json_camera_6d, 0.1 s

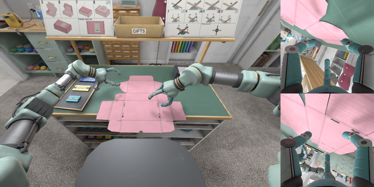R 100 23 612, -54 44 72, -19 77 -61, 91, tips 0 -54 147, 46 27 147, -46 27 147. L -161 -92 722, 77 19 61, -64 29 71, 77, tips 0 51 147, 38 -22 146, -38 -22 146. Base. Head 0 46. Camera 545, 0 -69 -72
{"right": {"position": [0.100, 0.023, 0.612], "rotation": [0.821, 0.466, 0.329, -0.191, 0.768, -0.611], "gripper": 0.091, "thumb": [0.000, -0.054, 0.147], "index": [0.046, 0.027, 0.147], "middle": [-0.046, 0.027, 0.147]}, "left": {"position": [-0.161, -0.092, 0.722], "rotation": [0.043, 0.937, -0.348, -0.639, 0.293, 0.711], "gripper": 0.077, "thumb": [0.000, 0.051, 0.147], "index": [0.038, -0.022, 0.146], "middle": [-0.038, -0.022, 0.146]}, "base": [0.000, 0.000, 0.000], "head": [0.001, 0.803]}

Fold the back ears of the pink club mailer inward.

{"right": {"position": [0.088, 0.038, 0.597], "rotation": [0.838, 0.436, 0.328, -0.163, 0.774, -0.612], "gripper": 0.084, "thumb": [0.000, -0.050, 0.147], "index": [0.042, 0.025, 0.147], "middle": [-0.042, 0.025, 0.147]}, "left": {"position": [-0.166, -0.097, 0.737], "rotation": [0.216, 0.855, -0.471, -0.586, 0.499, 0.639], "gripper": 0.076, "thumb": [0.000, 0.048, 0.146], "index": [0.035, -0.020, 0.146], "middle": [-0.036, -0.021, 0.146]}, "base": [0.000, 0.000, 0.000], "head": [0.002, 0.803]}
